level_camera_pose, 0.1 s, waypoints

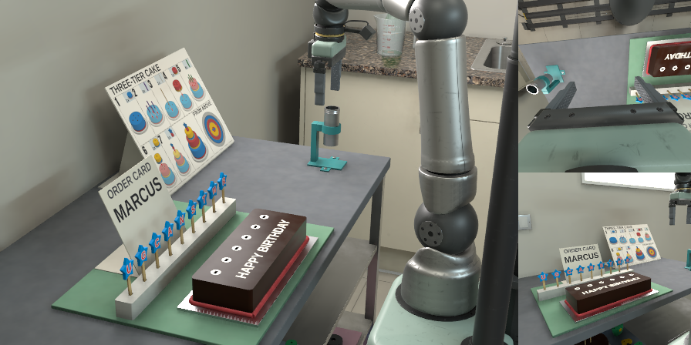R 154 525 1715, 0 100 0, -36 0 -93, 110. Camera 1688, 0 39 92, 100 0 0
R539631679500600500464500407110

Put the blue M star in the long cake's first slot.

R539631679500600500464500407082
